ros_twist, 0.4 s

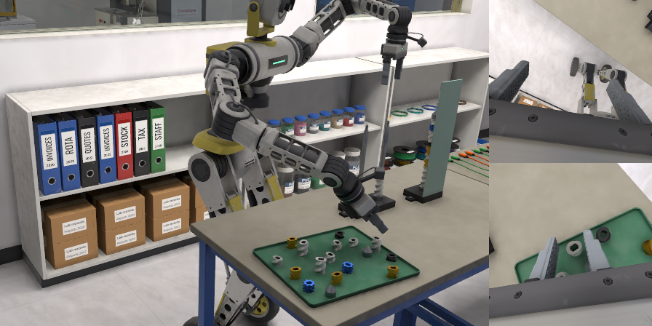R 599 -271 81, 43 51 -74, 76 -65 0, 36. L 378 317 333, 0 0 -100, 0 -100 0, 110. Base. Camera 1030 -1572 741, -51 78 -36, 83 56 4

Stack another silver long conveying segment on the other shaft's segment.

right_twist: {linear: {x: 0.002, y: 0.002, z: -0.066}, angular: {x: 0.00, y: 0.00, z: 0.00}}
right_gripper: {position: 0.036}
left_twist: {linear: {x: 0.000, y: 0.000, z: 0.000}, angular: {x: 0.00, y: 0.00, z: 0.00}}
left_gripper: {position: 0.110}
cmd_vel: {linear: {x: 0.000, y: 0.000}, angular: {z: 0.000}}
